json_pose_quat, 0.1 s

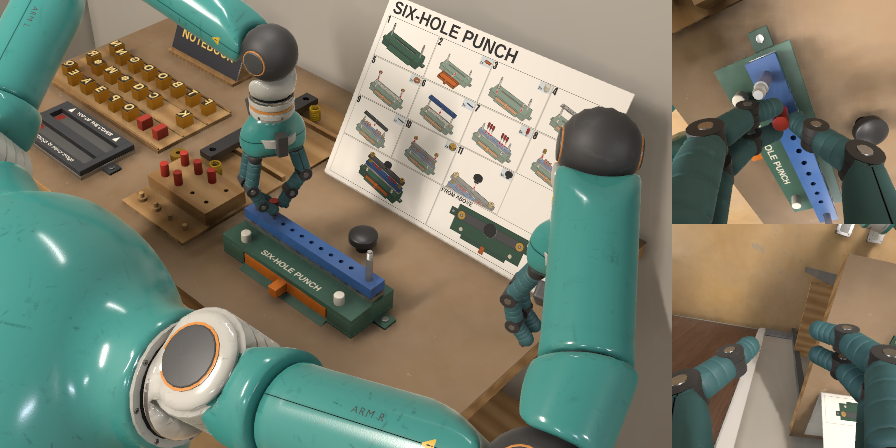R 381 -413 213, 0 0 -100, -25 97 0, 40, tips 0 -29 146, 12 28 146, -12 28 146. L 430 75 93, 0 0 -100, 92 -39 0, 2, tips 0 11 145, 12 -9 146, -12 -8 147. Base. Camera -252 -721 909, 55 54 -64, 71 -71 1
{"right": {"position": [0.381, -0.413, 0.213], "rotation": [0.001, -0.127, 0.992, 0.000], "gripper": 0.040, "thumb": [0.000, -0.029, 0.146], "index": [0.012, 0.028, 0.146], "middle": [-0.012, 0.028, 0.146]}, "left": {"position": [0.430, 0.075, 0.093], "rotation": [0.001, -0.833, -0.553, 0.001], "gripper": 0.002, "thumb": [0.000, 0.011, 0.145], "index": [0.012, -0.009, 0.146], "middle": [-0.012, -0.008, 0.147]}, "base": [0.000, 0.000, 0.000]}

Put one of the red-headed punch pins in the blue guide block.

{"right": {"index": [0.012, 0.028, 0.147], "middle": [-0.012, 0.028, 0.147]}, "left": {"position": [0.430, 0.075, 0.087], "gripper": 0.000, "thumb": [0.000, 0.006, 0.144], "index": [0.012, -0.004, 0.144], "middle": [-0.012, -0.003, 0.144]}}
